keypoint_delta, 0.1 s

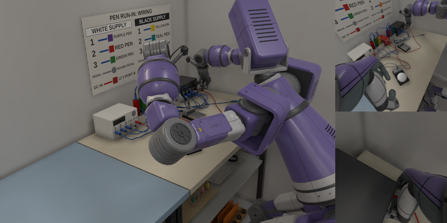R 153 631 1729, -31 92 -23, 57 38 73, 0, tips 10 37 105, 19 55 108, 6 45 63, -10 43 56. L 19 403 1001, 42 90 -9, 33 -24 -91, 15, tips 17 -26 107, 17 -68 108, 6 -44 74, -10 -40 66. Base. Camera 1456, -2 40 92, 100 5 0

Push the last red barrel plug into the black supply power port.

R494502503500500499499500500t510518488i505481486r500500500 L498501502500500503503498495t500500500i500500500m500500500r500500500 B500500500
